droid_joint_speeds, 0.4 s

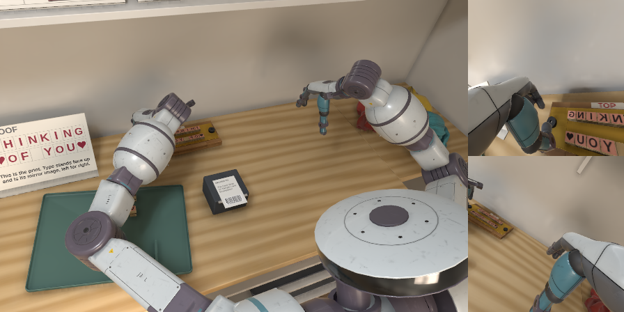R joints 107 55 -40 117 -116 101 -135, 720 -282 245, 0 0 -100, 100 0 0, 119, tips 21 -14 152, 30 130 154, 6 130 155. L joints 112 33 -68 83 35 -93 76, 953 219 58, 6 4 -100, -81 -59 -7, 21, tips 24 -29 134, 25 -87 135, 8 -54 93. Torso joints 277. Base. Camera -13 418 1018, 60 -35 -72, -39 -91 12

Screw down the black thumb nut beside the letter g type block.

[0.00, 0.00, 0.00, 0.00, 0.00, 0.00, 0.00, 0.00, 0.000, 0.000, 0.000, 0.000, 0.000, 0.000, 0.000, 0.000, 0.000, -0.04, 0.00, 0.00, 0.01, -0.03, 0.02, 0.02, 0.85, 0.000, -0.004, 0.000, 0.001, 0.003, 0.000, 0.000, -0.003, 0.000, 0.000, 0.000, 0.000, 0.000]
